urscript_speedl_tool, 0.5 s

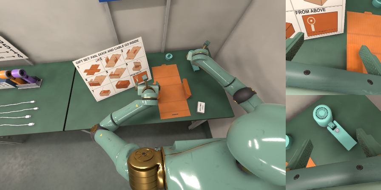R 314 682 584, 25 74 62, 93 -1 -36, 87. L -14 678 398, -6 62 78, 100 7 3, 110. Base. Camera 804, -5 90 43, 100 6 0

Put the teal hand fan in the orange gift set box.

speedl(in_tool([0.000, 0.000, 0.000, 0.00, 0.00, 0.00]), a=5) # right
rq_move(53) # right
speedl(in_tool([0.000, 0.000, 0.000, 0.00, 0.00, 0.00]), a=5) # left
rq_move(0) # left
set_base([0.072, -0.012, 0.022])
